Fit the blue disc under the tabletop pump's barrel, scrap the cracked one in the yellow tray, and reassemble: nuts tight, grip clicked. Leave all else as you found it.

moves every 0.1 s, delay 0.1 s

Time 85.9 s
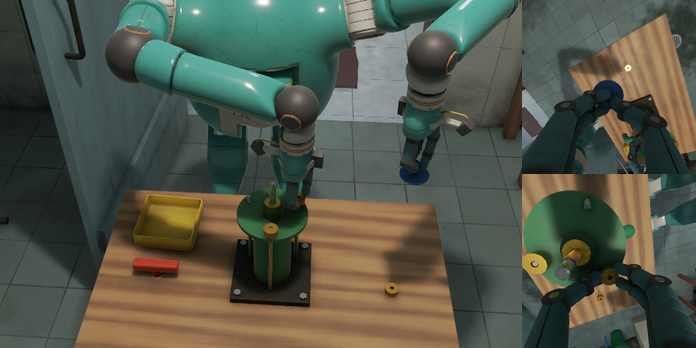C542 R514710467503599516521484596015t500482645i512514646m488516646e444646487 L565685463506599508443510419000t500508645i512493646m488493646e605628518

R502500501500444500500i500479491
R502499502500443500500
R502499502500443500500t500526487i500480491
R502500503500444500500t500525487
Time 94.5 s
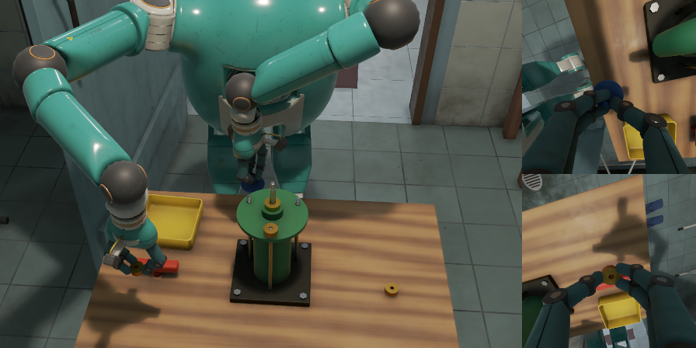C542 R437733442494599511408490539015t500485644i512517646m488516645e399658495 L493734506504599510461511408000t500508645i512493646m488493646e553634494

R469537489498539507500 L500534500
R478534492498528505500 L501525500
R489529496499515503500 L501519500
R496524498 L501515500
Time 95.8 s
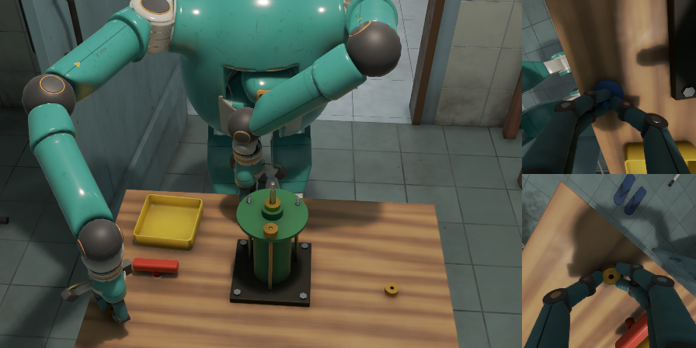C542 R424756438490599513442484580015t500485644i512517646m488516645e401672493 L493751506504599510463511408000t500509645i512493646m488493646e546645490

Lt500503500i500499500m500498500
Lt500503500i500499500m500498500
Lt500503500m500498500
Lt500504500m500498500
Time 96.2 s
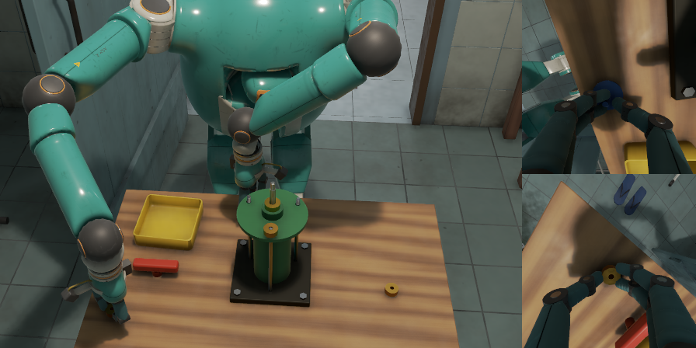C542 R424756438490599513442484580015t500485644i512517646m488516645e401672493 L493751506504599510463511408005t500513644i512493646m488490646e546645490

hold
hold
hold
hold
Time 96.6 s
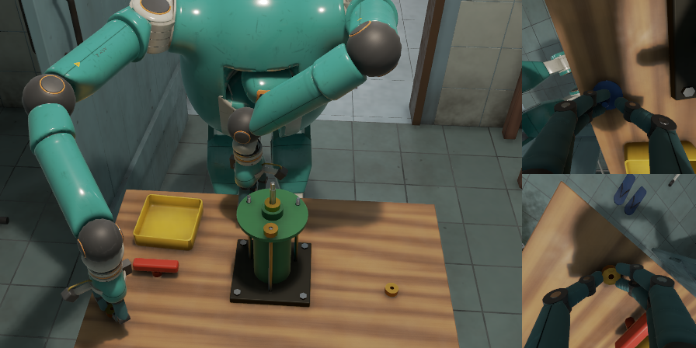C542 R424756438490599513442484580015t500485644i512517646m488516645e401672493 L493751506504599510463511408009t500517644i512493646m488488646e546645490

Lt500506501m500498500
hold
Lt500506501m500498500
Lt500505501m500498500
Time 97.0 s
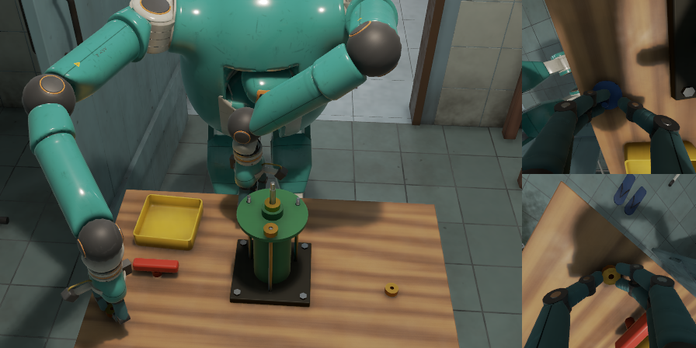C542 R424756438490599513442484580015t500485644i512517646m488516645e401672493 L493751506504599510463511408015t500522645i512493646m488486646e546645490

Ri500475489m500479491 Lt500505500m500498499
Lm500498499
Lt500502500m500497500
Lm500496501
Lm500495501
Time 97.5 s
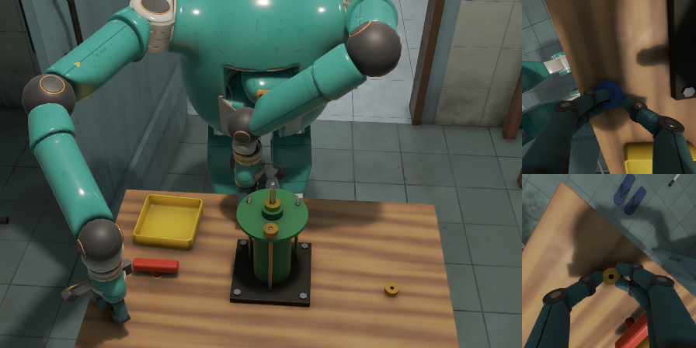C542 R424756438490599513442484580015t500485644i512517646m488515645e401672493 L493751506504599510463511408022t500527645i512493646m488484645e546645490

Lm500495501
Lm500496501
Lm500496501
Rt500520491i500481492m500484494 L500498500t500498500i500484500m500497500
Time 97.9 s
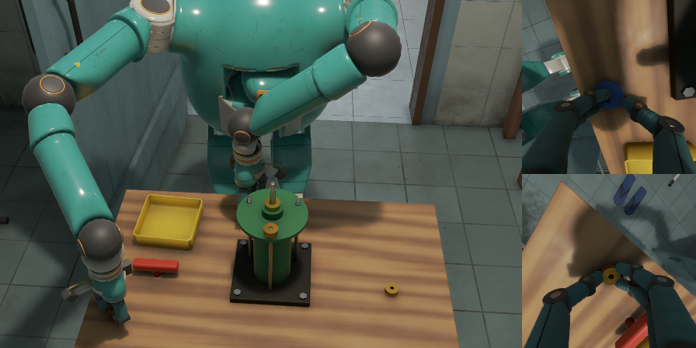C542 R424756438490599513442484580015t500485644i512517646m488515645e401672493 L493751506504599510463511408024t500527645i512493646m488479646e546645490

Rt500507497i500493498m500494498 L500487500t500499500i500481500m500497500
R500500500499500499500t500499500i500501500m500501500 L499472499499501501500
R500500500497500498500t500498500i500502500m500502500e495495503 L500458500499506501500
R500500501496500497500t500498500i500503500m500503500 L500449500499513501500
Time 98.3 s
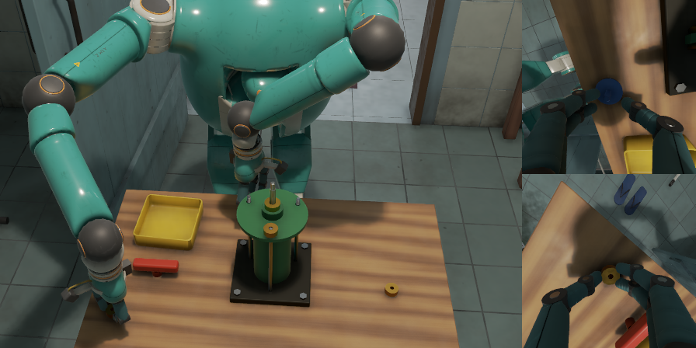C542 R424756438491599513442484580016t500483645i512518646m488516646e400672493 L492747506504599510463511408032t500526645i512479646m488476647e548641491

R500501501495500497500t500497500i500504500m500504500 L500441500499524501500
R499499500496500497500t500487500i500512500m500513500 L500438499499533501500
R500486500500500499500 L501438492498538501500
R501473500503499502500t500491501i500507500m500509501 L503443481498540501500
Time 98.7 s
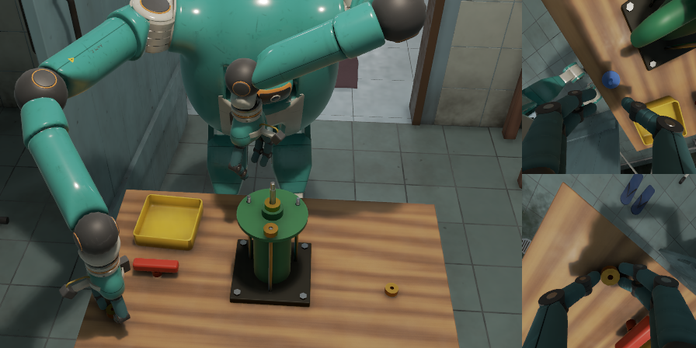C542 R424756438495600507441492581029t500477645i512524647m488522646e396670495 L493721506504600506434507425035t500526645i512474646m488475647e557630496

R503462502505494503500 L505451466498540500500e517494505
R504457505505485501500 L507459454498539499500e513501501
R506457509504471498500 L507462449498539499500e509504499
R508458514503458495500 L508464447499539498500e504505498
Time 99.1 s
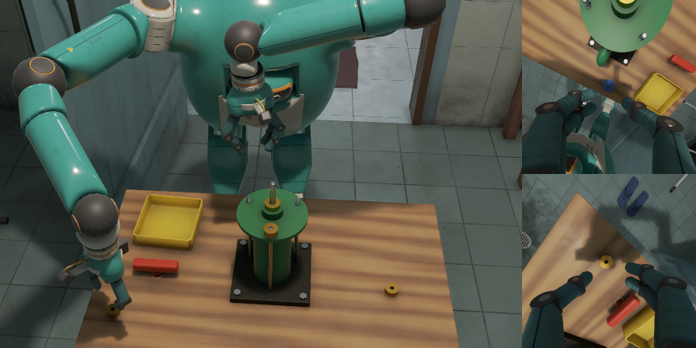C542 R425742439492599511434486574046t500468646i512531647m488531647e397663496 L495699493506600500404505473035t500526645i512474646m488475647e564627499

R509459517502451494500 L509468445498539498500e499506496
R510459517501450493500 L509476443498540497500e495509494
R511459516501450494500 L509488440498541496500e489513491
R510460517500450494500 L509503441498542496500e489518489
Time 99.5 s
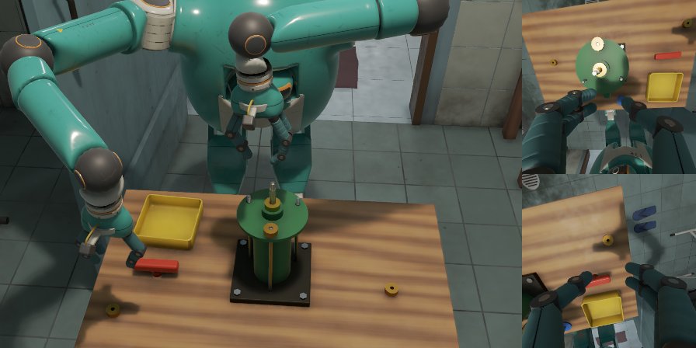C542 R429724445493599508402492516046t500468646i512531647m488531647e392655501 L498685469506600494405508530035t500526645i512474646m488475647e565630497

R510460517500450495500 L507525455498542496500
R510459517500450495500 L504544474498539495500
R510459517500450496500e495486510 L501549489498527496500
R509461516499451497500e497485509 L499542497499514498500
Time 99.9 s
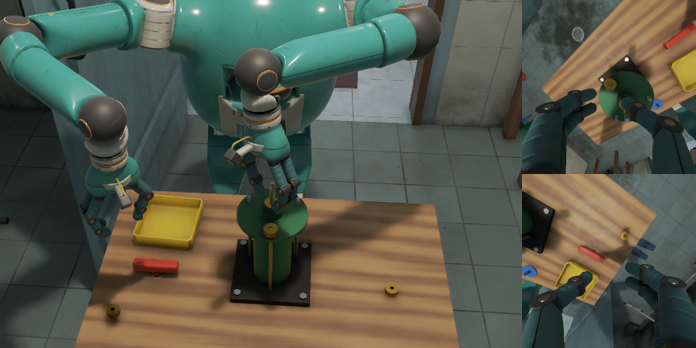C542 R434706452496600504417499445046t500468646i512531647m488531647e388649506 L501694450508599489438514578035t500526645i512474646m488475647e562640492

R509464515499455497500 L499532500
R508469513499460498500 L500523500
R506474510499468498500 L500512500
R505481508500476499500
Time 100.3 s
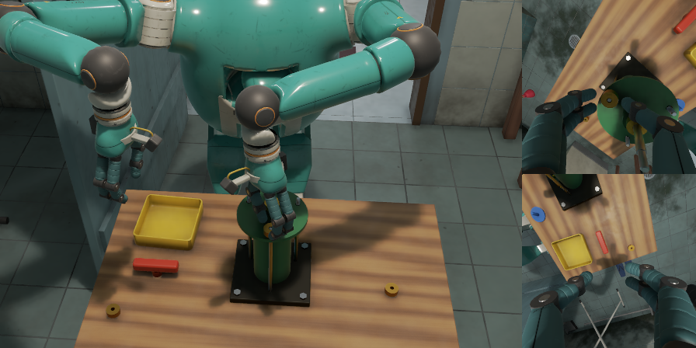C542 R438691459499600500469499405046t500468646i512531647m488531647e386644510 L501708449508599487449516584035t500526645i512474646m488475647e563646489

R503490505500487500500
hold
hold
hold
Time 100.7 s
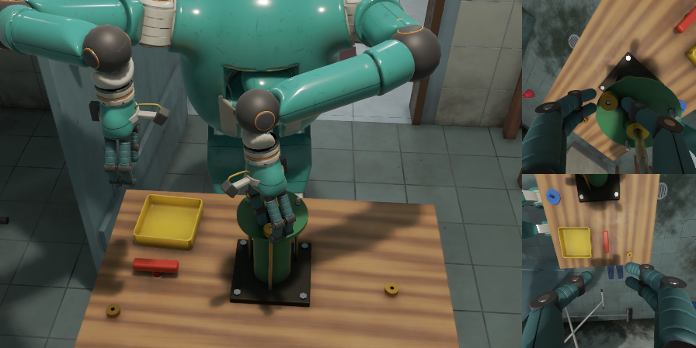C542 R439685461499600499491499400046t500468646i512531647m488531647e386643510 L501709449508599487449516584035t500526645i512474646m488475647e563647489

hold
L500500501t500496500i500504500m500505500
L500501501t500488500i500511500m500512500
L500501501i500511500
Lt500495498i500504499m500504498
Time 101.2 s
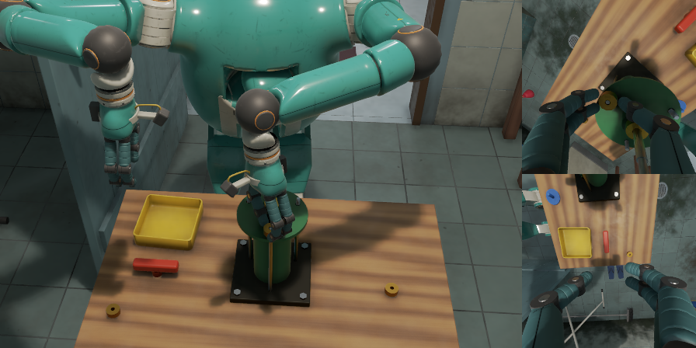C542 R439685461499600499490499400046t500468646i512531647m488531647e386643510 L501709449508599487448516584022t500519646i512480647m488482647e563647489

L500501500500499500500t500483492i500512495m500513494
Lt500470482i500523489m500524488
L500501500500497500500t500463476i500530485m500530485
L500500500500494500500t500463475i500530484m500530484
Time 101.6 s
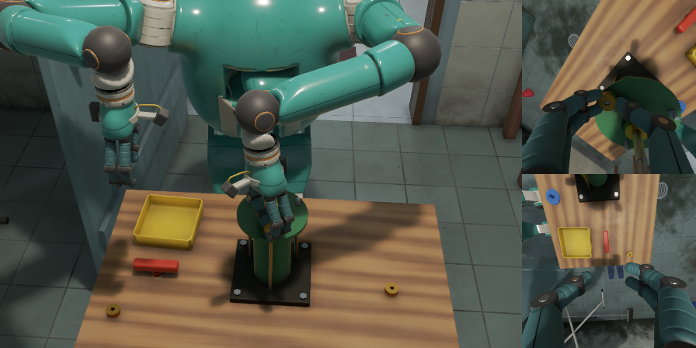C542 R439686461499600499490499400046t500468646i512531647m488531647e386643510 L501710449508599487447515584016t500516644i512483645m488484646e563647489

L500500499500484500500i500531484m500531483
L500500499500473500500t500464476m500532483
L500500498500459500500t500467480i500528487m500529486e484496500
L500500498500447499500
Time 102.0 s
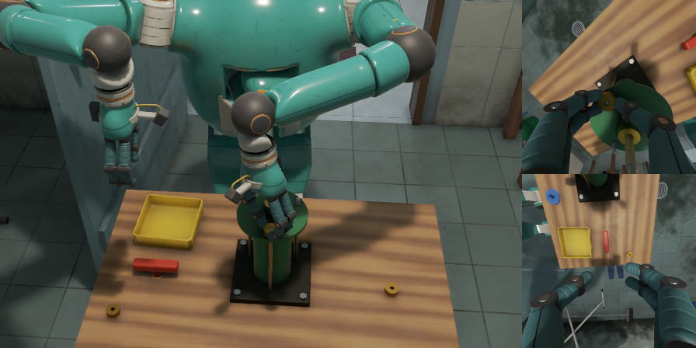C542 R439686461499600499490499400046t500468646i512531647m488531647e386643510 L501710449511599490425515564014t500515643i512484645m488485645e561647489

L500500498499442499500
L501500498499441500500t500463476i500530484m500531483
L501500498500441500500i500531484
L502501498500441500500
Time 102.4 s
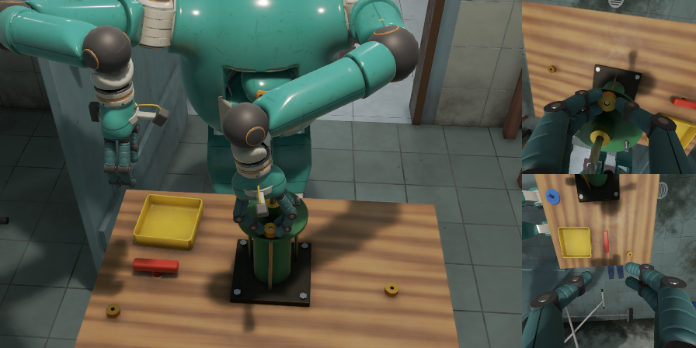C542 R439686461499600499490499400046t500468646i512531647m488531647e386643510 L501710449515599502402515486014t500515643i512484645m488485645e554647489

L502500498500441499500t500464476
L503500499500442499500e501498501
L503501499500442500500
L503500500499441500500
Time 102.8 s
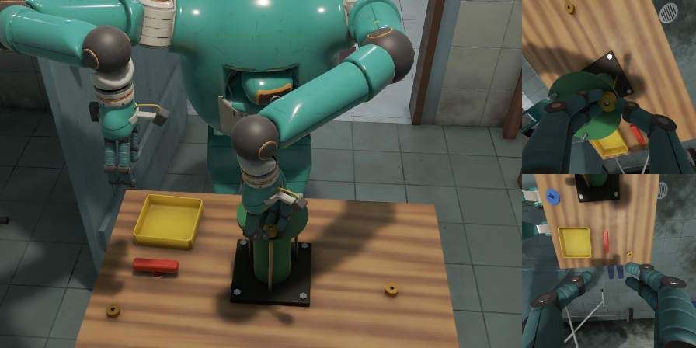C542 R439686461499600499490499400046t500468646i512531647m488531647e386643510 L501710448510599512438516423014t500515643i512484645m488485645e552648489

L503500500500441500500
L503500501500441500500
R500499500 L503500501500441500500e518487505
L503500502500441500500
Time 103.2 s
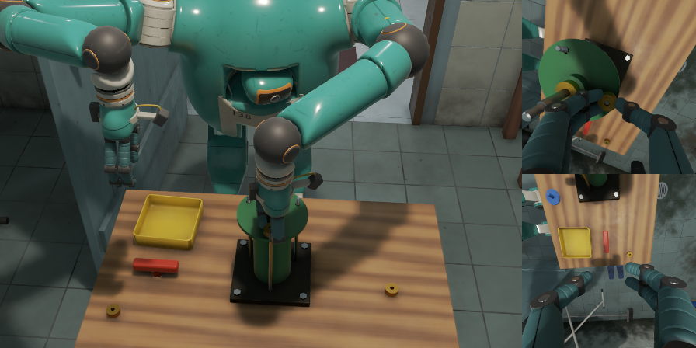C542 R439686461499600499490499400046t500468646i512531647m488531647e386643510 L502710448497599515519515403014t500515643i512484645m488485645e558646489

L503500502500441500500
L502500502500441500500
L501500502500441500500
L501500502500441500500e503476512
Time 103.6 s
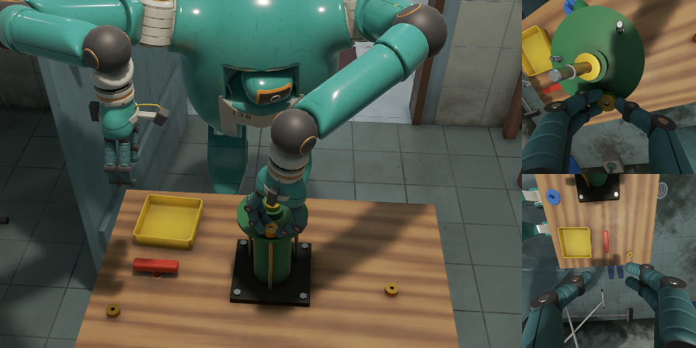C542 R439685461499600499490499400046t500468646i512531647m488531647e386643510 L502710448486599506591516462014t500515643i512484645m488484645e565639493

L500500502500441500500
L500500502500445500500
L500500501500465500500
L500500500500487500500
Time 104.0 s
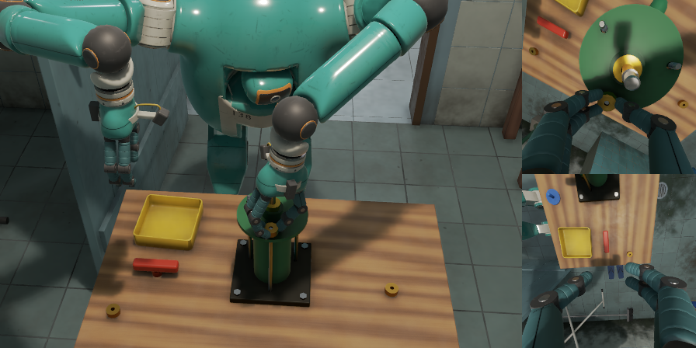C542 R439685461499600499490499400046t500468646i512531647m488531647e386643510 L502710449486599493591516539014t500515643i512484645m488485645e565628498

Lt500466479i500529485m500530485
Lt500470484i500525488m500526488
L501500500501500500500t500479490i500518492m500519492
Lt500492497i500506498m500507498
L501499500500500500500t500501500i500499500m500499500
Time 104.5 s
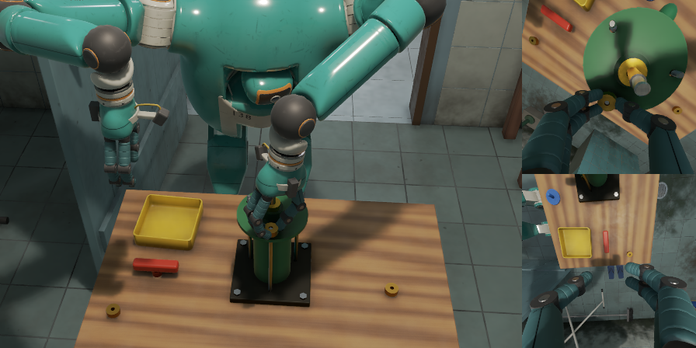C542 R439685461499600499490499400046t500468646i512531647m488531647e386643510 L502710449486599493589516543015t500516644i512484645m488484646e564627498

Lt500502500i500499500m500498500
L500498499t500502500i500498500m500498500
Lt500503500i500498500m500498500
L500499500m500498499
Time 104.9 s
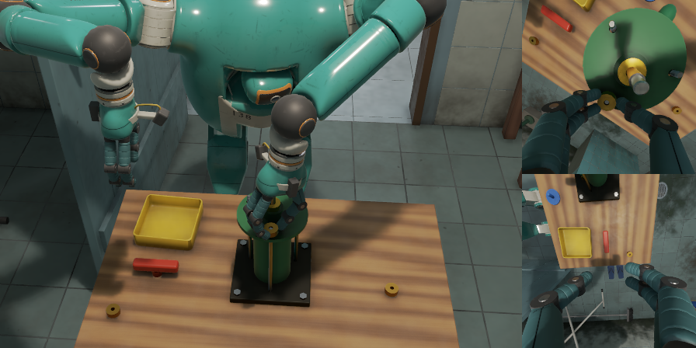C542 R439685461499600499490499400046t500468646i512531647m488531647e386643510 L502709449486599493589516543021t500518644i512481646m488481646e564627499

Lt500501499i500499499
L500500500500501500500
L500500500500503500500
L500500500500509500500
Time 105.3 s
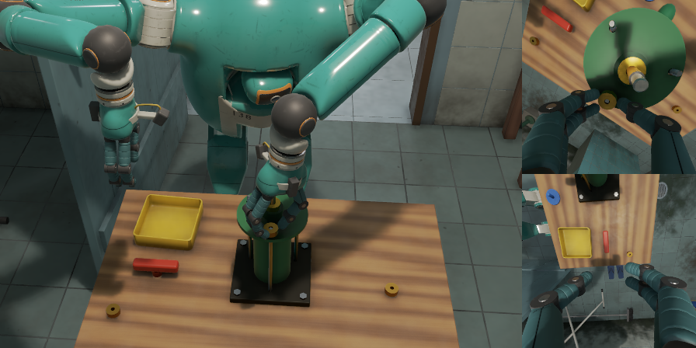C542 R439685461499600499490499400046t500468646i512531647m488531647e386643510 L502709449486599493589516542024t500520643i512479645m488480645e564627499

L500500499500528501500t500502501i500499501m500498501
L500500498500548501500t500503502i500498501
L501499497500558501500t500504502i500498501m500497501
L500499497501560502500
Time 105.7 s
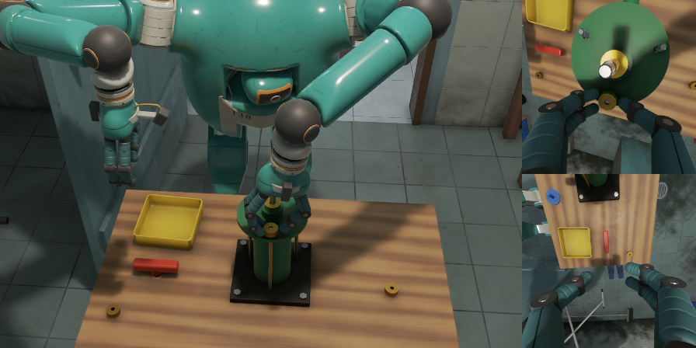C542 R439685461499600499490499400046t500468646i512531647m488531647e386643510 L502709449484599501598516494028t500522645i512478646m488478646e566632496

L499498498502560502500
L498498498502561502500
L497498498502561502500t500501500i500499500e474517491
L497499499502561502500
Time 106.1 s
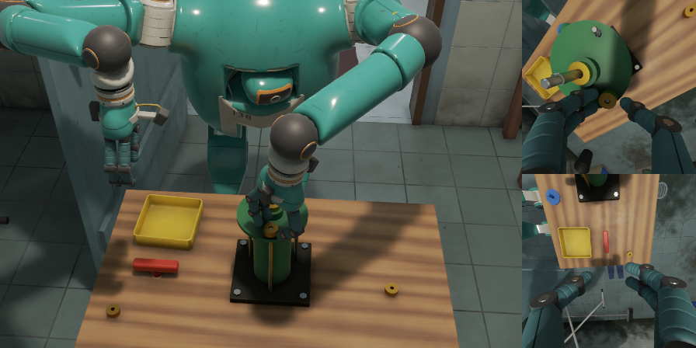C542 R439685461499600499490499400046t500468646i512531647m488531647e386643510 L502708448488598517558520421031t500524645i512477646m488476646e563643491

L497499500502561501500
L497500500501560500500
L497500500499561500500
L497501501498561501500
